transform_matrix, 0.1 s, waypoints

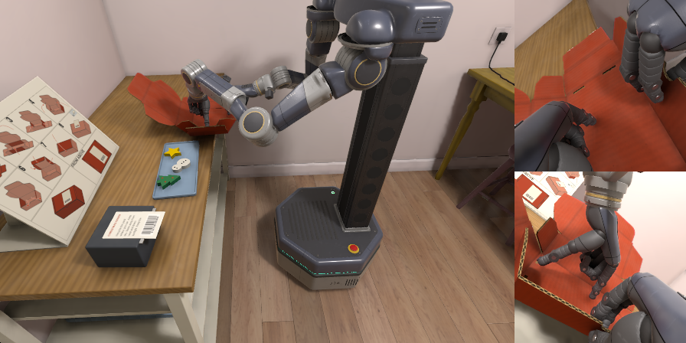R 437 -111 793, 46 -5 -89, 89 -6 46, 0, tips 14 40 124, 24 51 125, 7 53 124, -10 43 56, -22 42 51. L 535 -65 779, -2 12 -99, -21 97 12, 73, tips 15 12 123, 15 -107 123, 7 -44 74, -10 -40 66, -21 -39 59. Base. Camera 364 918 1310, -2 -78 -63, -100 4 -2
right matrix: 0.080 0.887 0.456 0.437 0.997 -0.063 -0.051 -0.111 -0.017 0.458 -0.889 0.793; gripper: 0.000; thumb: 0.014 0.040 0.124; index: 0.024 0.051 0.125; middle: 0.007 0.053 0.124; ring: -0.010 0.043 0.056; little: -0.022 0.042 0.051
left matrix: -0.979 -0.205 -0.020 0.535 -0.206 0.971 0.122 -0.065 -0.006 0.123 -0.992 0.779; gripper: 0.073; thumb: 0.015 0.012 0.123; index: 0.015 -0.107 0.123; middle: 0.007 -0.044 0.074; ring: -0.010 -0.040 0.066; little: -0.021 -0.039 0.059
base: 0.000 0.000 0.000

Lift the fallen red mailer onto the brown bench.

right matrix: 0.071 0.889 0.452 0.437 0.997 -0.057 -0.043 -0.107 -0.013 0.454 -0.891 0.791; thumb: 0.025 0.067 0.110; index: 0.020 0.039 0.119; middle: 0.005 0.041 0.119; little: -0.021 0.041 0.051
left matrix: -0.979 -0.202 -0.025 0.534 -0.203 0.970 0.136 -0.065 -0.004 0.139 -0.990 0.776; gripper: 0.072; index: 0.017 -0.110 0.122; ring: -0.010 -0.040 0.065; little: -0.021 -0.040 0.059
